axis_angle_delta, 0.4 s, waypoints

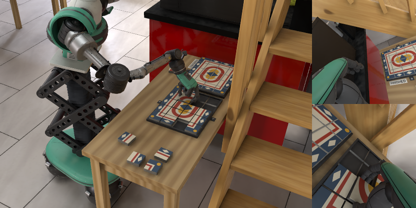R 557 -137 31, -13 -2 -99, 94 -33 -12, 51, tips 16 13 124, 23 79 125, 6 79 126, -10 43 56, -22 41 51. L 478 275 382, 0 0 -100, -100 0 0, 96, tips 15 12 123, 21 -106 124, 4 -106 125, -13 -107 122, -28 -104 102. Camera 624 -1619 1081, -12 79 -60, 99 15 1

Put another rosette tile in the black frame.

right position: 0.0 0.0 0.4; gripper: 5.5; thumb: 0.0 -0.2 0.0; index: 0.0 0.3 0.0; middle: 0.0 0.3 0.0; ring: 0.0 0.0 0.0; little: 0.0 0.0 0.1
left position: 0.0 0.0 0.0
